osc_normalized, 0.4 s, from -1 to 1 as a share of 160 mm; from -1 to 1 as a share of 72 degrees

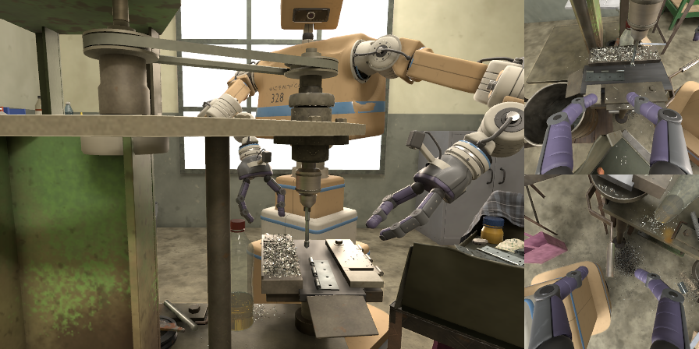R 362 137 145, 9 43 -90, 95 -31 -6, 70, tips 0 -43 146, 0 43 147. L 440 469 201, 56 -53 -64, -70 -71 -2, 43, tips 0 31 146, 0 -29 146. Camera 923 687 348, -70 -70 -13, -71 71 0

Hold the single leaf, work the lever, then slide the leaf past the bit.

[0.000, 0.000, 0.000, 0.000, 0.000, 0.000, -0.11, 0.000, 0.000, 0.000, 0.000, 0.000, 0.000, -0.008, 0.000, -0.005, 0.000, 0.000, 0.000, 0.31, 0.000, 0.000, 0.000, 0.000, 0.000, 0.000]
